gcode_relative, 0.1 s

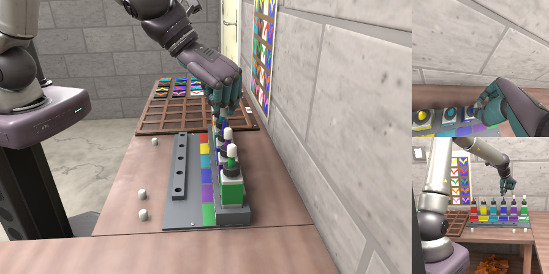R 647 -19 159, 2 20 -98, 99 -14 0, 3, tips 15 34 124, 16 59 125, 7 45 63, -10 42 56, -22 41 51. Base. Camera 797 -510 370, -32 82 -47, 94 34 -4

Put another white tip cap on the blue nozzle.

G91 G1 X0.9 Y0.0 Z-4.3 A-0.4 B-0.6 C0.1 S0.0
